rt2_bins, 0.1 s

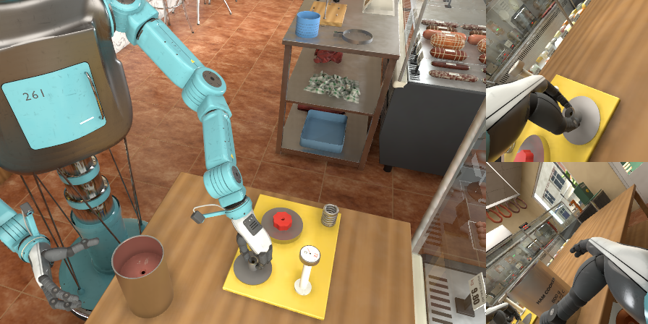R 494 -104 118, 58 81 -3, 81 -58 0, 96, tips 15 -23 117, 21 116 117, 4 117 118. L 648 223 41, 0 0 -100, -97 -23 0, 10, tips 15 -28 125, 15 -63 125, 6 -44 74. Base. Camera 1025 -96 799, -60 45 -67, 60 80 1

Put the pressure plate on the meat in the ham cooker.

0 128 128 128 128 128 128 0 128 128 128 128 128 128 128 128 128 128 128 131 128 128 128 255 128 126 128 128 129 128 128 128 128 128 128 128
